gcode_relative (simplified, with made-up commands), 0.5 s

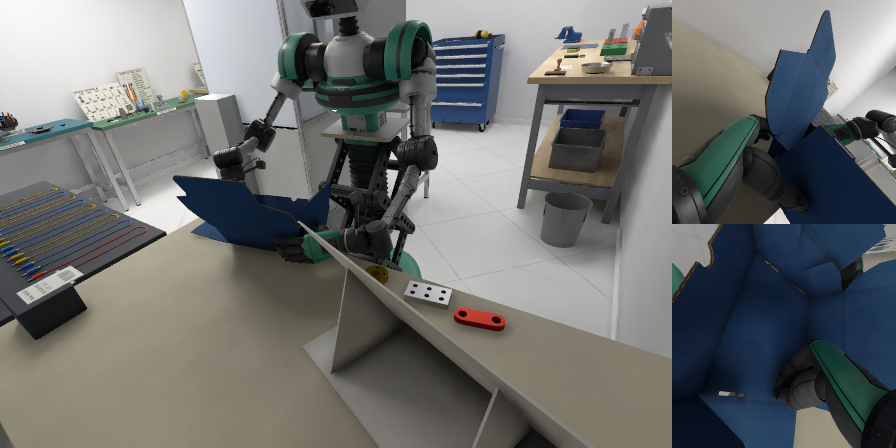R 535 -102 813, 16 -30 -94, 23 94 -26, 0, tips 13 32 126, 19 42 121, 5 48 124, -12 50 120, -27 48 109. L 542 114 868, -35 -91 -21, -93 36 0, 96, tips 15 13 123, 21 -106 124, 4 -106 125, -13 -107 122, -28 -103 103. Base. Camera 1091 648 1333, -69 -52 -51, -54 83 -11

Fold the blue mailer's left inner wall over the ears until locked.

T1 G91 G1 X0.0 Y0.0 Z0.0 A0.0 B0.0 C0.0 S5.1
T1 M100 (thumb) -0.7 -12.2 -1.4
T1 M100 (index) 0.0 0.7 -1.0
T2 G91 G1 X0.0 Y0.0 Z0.0 A0.0 B0.0 C0.0 S86.9
T2 M100 (thumb) 0.0 -2.3 0.4
T2 M100 (index) 0.4 5.4 1.5
